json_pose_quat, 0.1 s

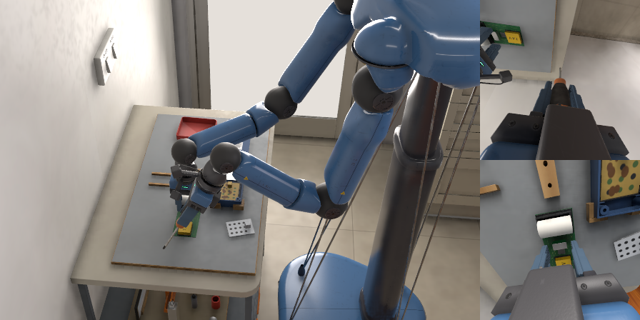R 548 41 53, 0 0 -100, -100 9 0, 44. L 529 262 247, 48 5 -88, 10 99 11, 33. Base. Camera 376 1392 1468, 1 -74 -67, -100 -1 0
{"right": {"position": [0.548, 0.041, 0.053], "rotation": [0.002, -0.676, 0.737, -0.001], "gripper": 0.044}, "left": {"position": [0.529, 0.262, 0.247], "rotation": [0.244, 0.064, 0.967, 0.041], "gripper": 0.033}, "base": [0.000, 0.000, 0.000]}

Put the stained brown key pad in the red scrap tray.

{"right": {"position": [0.535, 0.028, 0.073], "rotation": [0.001, -0.676, 0.737, -0.001], "gripper": 0.032}, "left": {"position": [0.529, 0.262, 0.248], "rotation": [0.245, 0.064, 0.967, 0.041], "gripper": 0.000}}
